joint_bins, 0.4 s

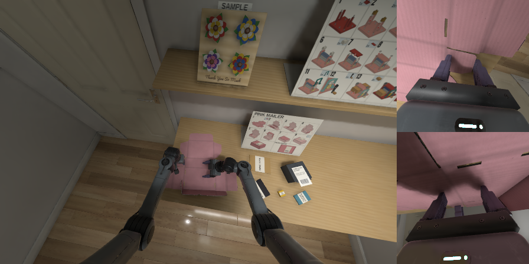R joints 9 2 -3 56 -62 -41 -33, 404 -43 21, 2 64 -77, -100 3 0, 80. L joints 8 -4 -10 68 -4 -76 13, 452 134 19, 0 -5 -100, 3 100 -5, 52. Torso joints 732. Base. Head 0 63. Camera 223 0 945, 45 0 -89, 0 -100 0

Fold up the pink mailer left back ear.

128 128 128 128 128 128 128 217 126 128 127 136 128 122 129 135 128 128 128 128 128 128
